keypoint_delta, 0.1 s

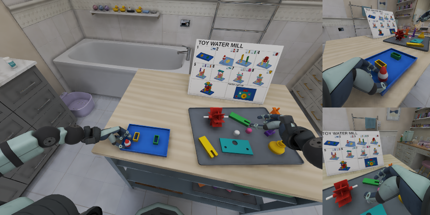R 352 397 288, -47 67 57, 78 1 62, 27, tips 12 12 104, 13 67 106, 6 36 62, -9 34 55. L -151 533 274, 66 67 -33, -44 0 -90, 19, tips 13 -18 104, 13 -62 105, 5 -37 56, -9 -35 50. Base. Head 12 48. Camera 549, 0 74 67, 100 0 0

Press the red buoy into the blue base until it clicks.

R500500500503500502496500497t500500500m500500500r500500500 L497494501495499490505499510t499507500i499494500m500500505r500502505 B500500500
